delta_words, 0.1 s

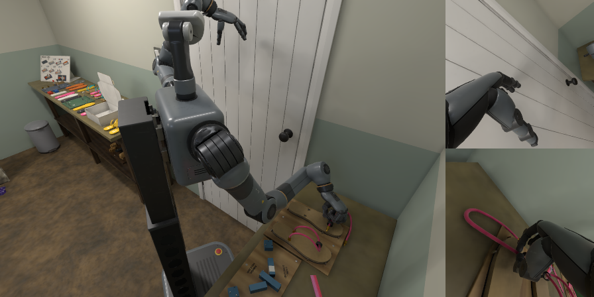R 430 812 588, -17 94 -29, 66 -11 -75, 0, tips 18 35 108, 24 52 110, 6 45 64, -14 43 56. L 33 189 1116, 18 95 27, -98 18 2, 96, tips 17 13 122, 29 -106 123, 6 -107 125, -18 -107 121. Base. Camera 848, -2 58 81, 100 3 0

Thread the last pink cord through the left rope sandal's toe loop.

R left 7 down 3 near 7 tipaway 6 tipright 3t501507497i500492496m500500500r500499501 L right 0 tipaway 0 B500500500
